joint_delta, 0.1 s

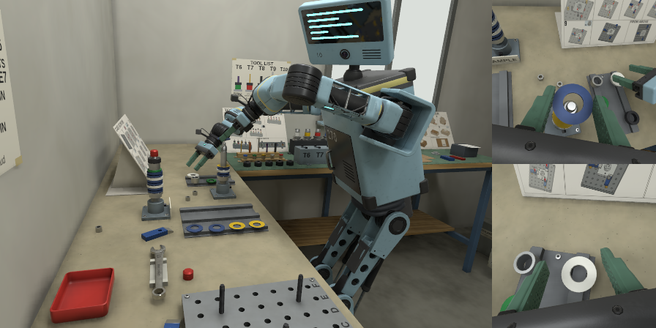R joints 107 42 -114 81 76 -22 -157, 673 -228 65, 62 35 -70, 49 -87 0, 67. L joints 126 14 -104 105 58 -68 -92, 546 -26 238, 69 -17 -70, -23 -97 0, 48. Torso joints 471. Base. Camera 619 1209 463, -13 -96 -26, -99 12 4

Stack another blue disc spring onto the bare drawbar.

L480499487506471504519487 B500500500
